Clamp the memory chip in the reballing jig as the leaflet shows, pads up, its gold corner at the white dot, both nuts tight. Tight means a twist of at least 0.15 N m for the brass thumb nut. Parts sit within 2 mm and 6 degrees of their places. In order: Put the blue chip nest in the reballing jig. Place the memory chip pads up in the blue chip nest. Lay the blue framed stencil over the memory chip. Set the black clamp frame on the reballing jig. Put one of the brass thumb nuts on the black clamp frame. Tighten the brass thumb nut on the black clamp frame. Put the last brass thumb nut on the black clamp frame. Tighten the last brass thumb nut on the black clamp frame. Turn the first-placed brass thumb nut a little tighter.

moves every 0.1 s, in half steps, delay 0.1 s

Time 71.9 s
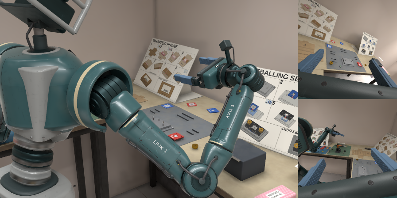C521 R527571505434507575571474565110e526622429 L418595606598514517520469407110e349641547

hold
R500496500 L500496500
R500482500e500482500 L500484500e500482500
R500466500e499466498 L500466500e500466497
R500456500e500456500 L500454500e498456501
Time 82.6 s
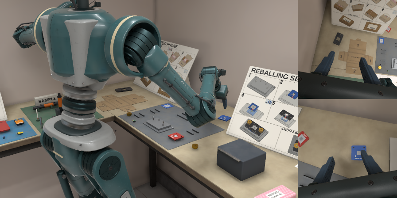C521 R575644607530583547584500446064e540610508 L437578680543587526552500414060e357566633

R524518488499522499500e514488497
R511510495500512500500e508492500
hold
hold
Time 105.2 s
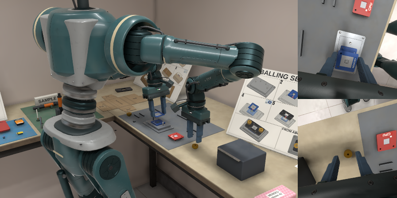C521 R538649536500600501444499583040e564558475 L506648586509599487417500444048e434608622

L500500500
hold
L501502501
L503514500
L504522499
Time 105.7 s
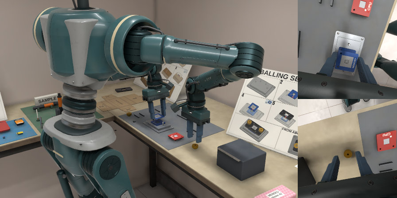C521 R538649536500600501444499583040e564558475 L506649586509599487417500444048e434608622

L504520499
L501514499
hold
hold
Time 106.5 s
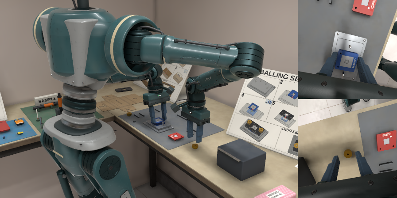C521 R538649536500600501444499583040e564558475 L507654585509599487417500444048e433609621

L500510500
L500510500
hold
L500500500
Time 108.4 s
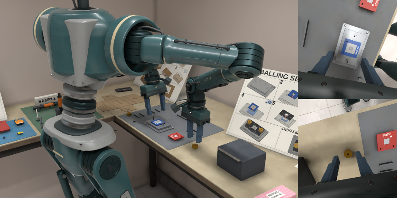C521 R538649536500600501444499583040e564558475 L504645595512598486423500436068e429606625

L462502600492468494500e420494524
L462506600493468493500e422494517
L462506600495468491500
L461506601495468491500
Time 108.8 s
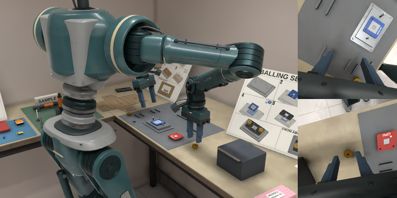C521 R538649536500600501444499583040e564558475 L494645620523596484443500418068e408604633

L462506602495470491500
L464506601496470490500
L462504602497468491500
L461504601497468491500
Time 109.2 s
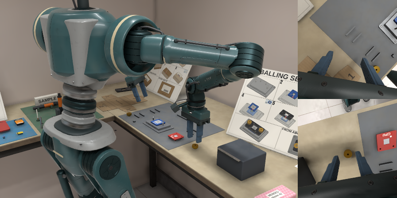C521 R538649536500600501444499583040e564558475 L487646640532594487462500408068e397601634

L462506602496468490500
L462506602499468490500
L462504602499470490500e475492497
L461506604499470490500e483496497
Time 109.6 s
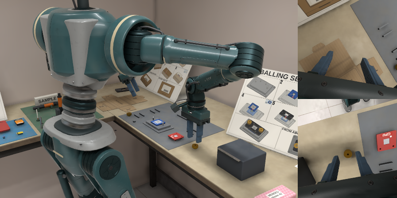C521 R538649536500600501444499583040e564558475 L478647665542591494488499401068e387596635

L461506604502468490500
L461506604502468490500
L461504604502468490500
L461504604502468490500
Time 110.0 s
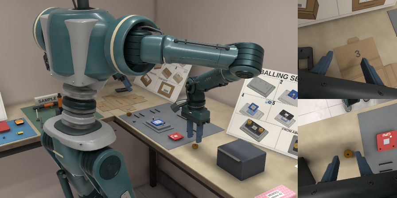C521 R538649536500600501444499583040e564558475 L470649686548587504510499400068e386595635

L461504601503470492500
L470502581504476493500
L480502558503482494500
L486502541502488496500
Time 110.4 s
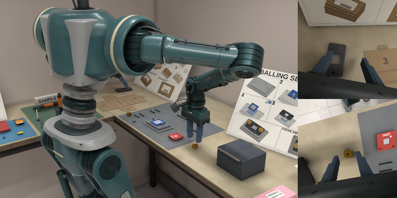C521 R538649536500600501444499583040e564558475 L463649706552584516529499404068e389594637

L489500529503490497500
L493500515
hold
hold
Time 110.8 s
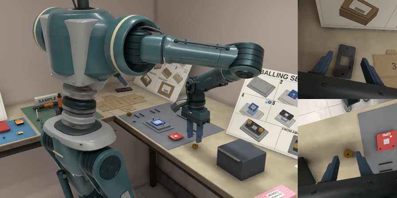C521 R538649536500600501444499583040e564558475 L460650711552583519535500406068e391594638

hold
R504524504
R507548507
R506544503
R501526501
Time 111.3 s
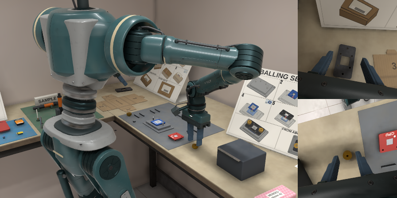C521 R539654537499600500444499583040e565560477 L460650711552583520535500406068e391594638

R500512500
hold
hold
hold
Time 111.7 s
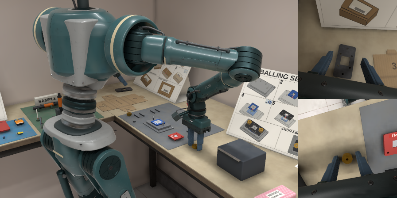C521 R539658537499600501444499583040e565562479 L461650711552583520535500406068e391594638

L500522500
L499542501
L500538500
L500522500
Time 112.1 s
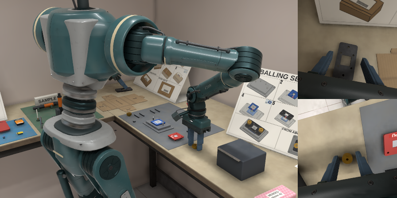C521 R539658538499600501444499583040e565562479 L460656711552583519535500406068e393596637

L500514500
L500512500
L500508500
hold
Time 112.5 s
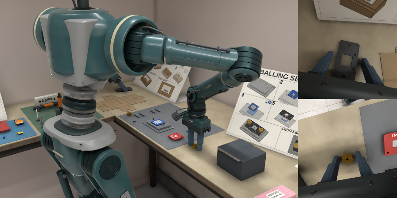C521 R539658537499600501444499583040e565562479 L460659711552583519535500406068e395597637

hold
R500500500500500500480 L500500500500500500479
hold
hold
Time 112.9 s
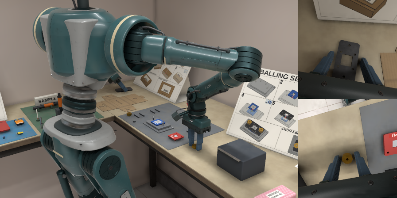C521 R539658537499600501444499583026e565562479 L460659711552583520535500406055e395597637

hold
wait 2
R500494500500500500495 L500494500500500500494
R498470504500498500500 L504468490500504500500
R497446511500496500500 L511442473500510500500
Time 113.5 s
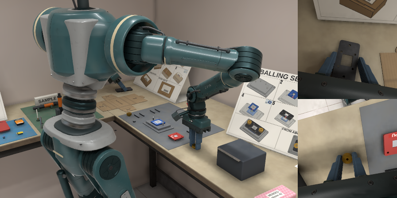C521 R539657537499600501444499583023e565561478 L461658711552583519535500406051e394596637

R495434527500488500500 L521444441500520500500e462494492
R495432544500478500500 L532464414499528499500
R494436558500474500500 L538482403499532499500
R493446562501476501500 L539490399497534500500
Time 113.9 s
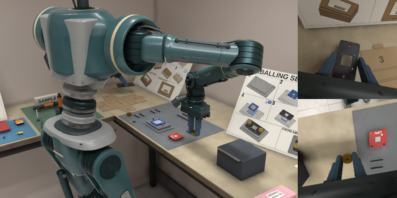C521 R538642545500600501435499576023e566555482 L466647696555583511519500402051e385595635

R493460554501480501500 L539494396499534501500
R495472538500484500500e505482540 L539496396500534500500
R497484520 L539496396499534499500
L539494399499534499500
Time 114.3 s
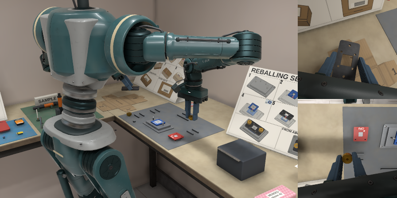C521 R537634554500600501425499566023e567552489 L473646676555583498496500400051e382596633

L539494399500532500500
L538496398500532500500
L536494399499534499500
L536494399497534500500
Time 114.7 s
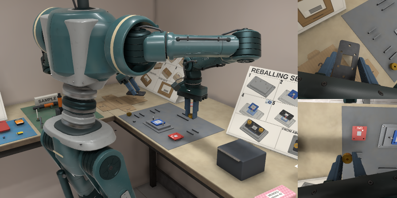C521 R537634555500600501425499566023e567551490 L482645654553583484471500404051e384598632

L536494399500532500500
L535494400500532500500e537524492
L535496400500534500500
L538496400500534500500
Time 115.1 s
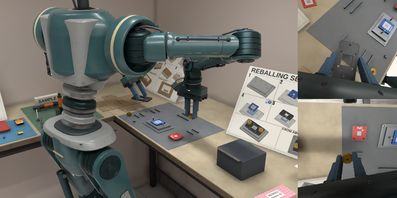C521 R537634555500600501425499566023e567551490 L490644628546583469445500416051e393604631

L536494402500532500500
L535496400500532500500
L533500399500532500500
L532506406500532500500
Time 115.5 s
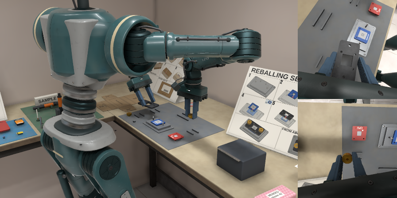C521 R537634555500600501425499566023e567551490 L497643609538583460428500431051e402607629

L523522431500524500500
L514532459499514499500
L506522480499506499500
L502508496500502500500
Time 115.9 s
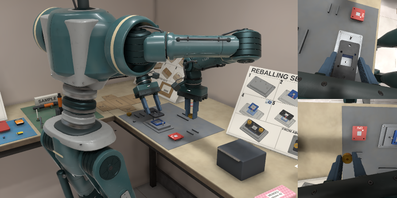C521 R537634555500600501425499566023e567551490 L503648592530583453416500446051e412611625

hold
hold
L512498483
L520498469497498500500
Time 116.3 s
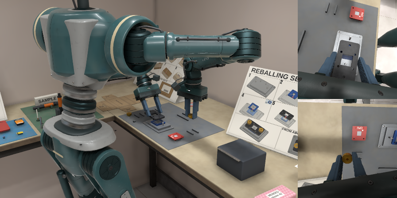C521 R537634555500600501425499566023e567551490 L503648592530583453416500446051e413611625

L519500474
L512502483
L504500493
hold
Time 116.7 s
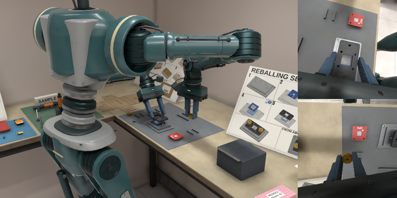C521 R537634555500600501425499566023e567551490 L506648587530583453416499445051e416612623

L500500500
hold
hold
L500504500
L500510500
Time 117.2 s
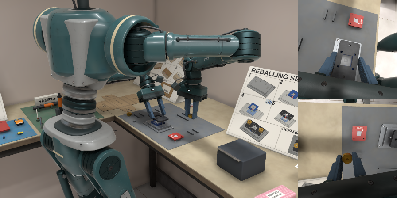C521 R537634555500600501425499566023e567551490 L507648586530583453416499445051e416612623

L499512499
L499510499e497506491
L500508500
L500504500
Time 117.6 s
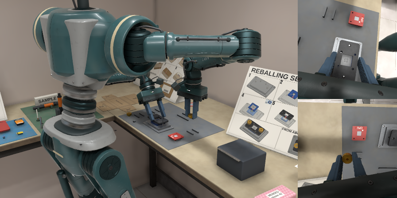C521 R537634555500600501425499566023e567551490 L506651586530583452416499445051e416613622

L500502500
hold
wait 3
L501500501500498500500
L501504501
